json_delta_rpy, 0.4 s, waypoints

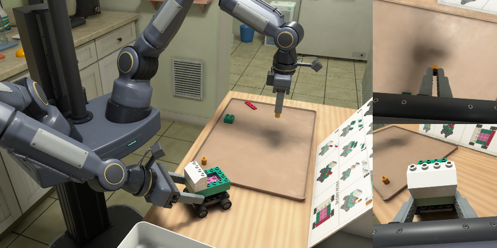R 513 -12 57, 34 80 -49, 92 -39 0, 63. L 510 383 128, 0 0 -100, 45 -89 0, 7. Base. Camera 936 -464 609, -60 62 -51, 72 69 -1

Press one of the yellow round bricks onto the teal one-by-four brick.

{"right": {"position": {"x": -0.5, "y": -0.4, "z": -2.4}, "rotation": {"roll": -0.4, "pitch": 0.1, "yaw": 0.0}, "grip": 0.48}, "left": {"position": {"x": 6.3, "y": -158.5, "z": 0.3}, "rotation": {"roll": -0.1, "pitch": -0.2, "yaw": -3.2}, "grip": 0.00}}
